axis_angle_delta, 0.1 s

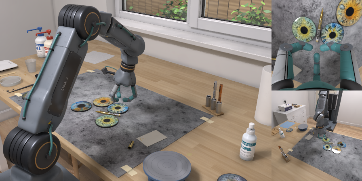R 535 166 83, -12 20 -97, 99 11 -10, 22, tips 0 -21 132, 16 9 131, -16 9 131. Camera -216 -711 665, 63 65 -42, 72 -70 -1

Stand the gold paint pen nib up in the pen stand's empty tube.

position: -0.1 1.1 -3.7; rotation: 0.05 0.17 -0.98 9.1; gripper: 2.6; thumb: 0.0 0.0 0.2; index: 0.2 0.2 0.2; middle: -0.2 0.2 0.2
